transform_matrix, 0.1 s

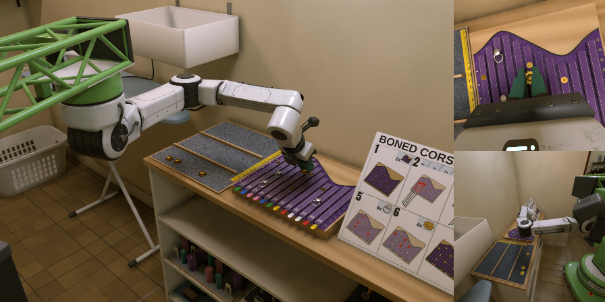R 753 -408 84, 52 -21 -83, -38 -93 0, 15. Base. Camera -361 -617 752, 81 34 -48, 38 -93 -3
matrix: 0.764 -0.379 0.521 0.753 -0.313 -0.925 -0.215 -0.408 0.564 0.001 -0.826 0.084; gripper: 0.015
base: 0.000 0.000 0.000

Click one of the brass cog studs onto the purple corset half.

matrix: 0.765 -0.379 0.521 0.771 -0.313 -0.925 -0.214 -0.416 0.563 0.001 -0.826 0.078; gripper: 0.000
